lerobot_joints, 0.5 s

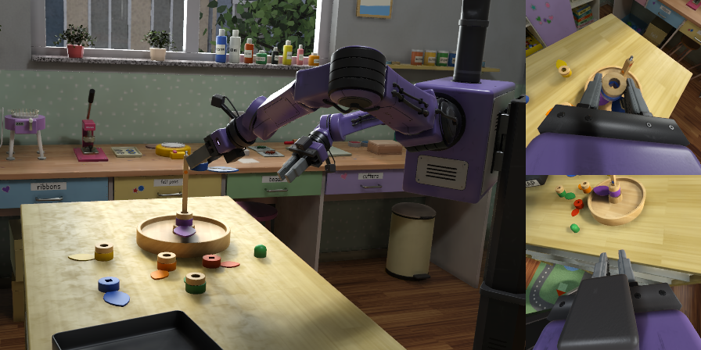R joints 80 49 85 116 -92 -31 6, 489 11 141, 29 76 -57, 93 -36 0, 20. L joints 164 67 6 126 -126 -37 -96, 565 324 223, 82 -8 -57, -9 -100 0, 40. Torso joints 787. Camera -253 1569 543, 45 -86 -23, -88 -47 6
{"right_j1.pos": 79.8, "right_j2.pos": 48.7, "right_j3.pos": 85.1, "right_j4.pos": 115.9, "right_j5.pos": -92.5, "right_j6.pos": -31.1, "right_j7.pos": 6.2, "right_grip.pos": 21, "left_j1.pos": 163.9, "left_j2.pos": 66.7, "left_j3.pos": 6.1, "left_j4.pos": 126.1, "left_j5.pos": -126.4, "left_j6.pos": -36.6, "left_j7.pos": -96.3, "left_grip.pos": 43, "t1.pos": 787.4}

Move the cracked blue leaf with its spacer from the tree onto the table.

{"right_j1.pos": 79.8, "right_j2.pos": 48.9, "right_j3.pos": 85.0, "right_j4.pos": 116.0, "right_j5.pos": -92.3, "right_j6.pos": -30.9, "right_j7.pos": 5.9, "right_grip.pos": 21, "left_j1.pos": 164.5, "left_j2.pos": 106.0, "left_j3.pos": 13.5, "left_j4.pos": 129.9, "left_j5.pos": -117.5, "left_j6.pos": -58.5, "left_j7.pos": -127.9, "left_grip.pos": 38, "t1.pos": 787.7}
